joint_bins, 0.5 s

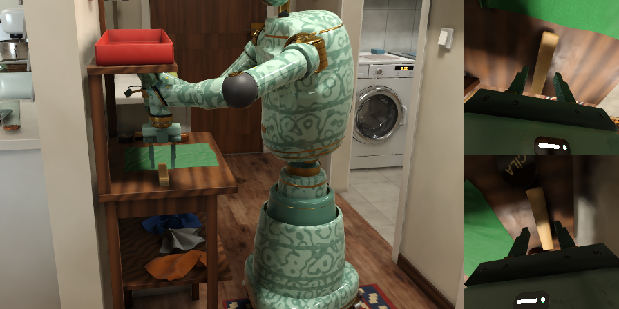R joints 48 15 -21 88 135 163 129, 545 -219 830, 0 1 -100, 1 -100 -1, 50. L joints 87 42 -90 95 108 -97 -7, 524 220 831, 1 0 -100, -100 0 -1, 50. Torso joints 268. Base. Camera 567 1635 1324, -17 -93 -31, -98 18 0

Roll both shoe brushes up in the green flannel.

116 120 139 126 129 105 140 117 118 124 127 121 117 137 122 110 128 128 128 128
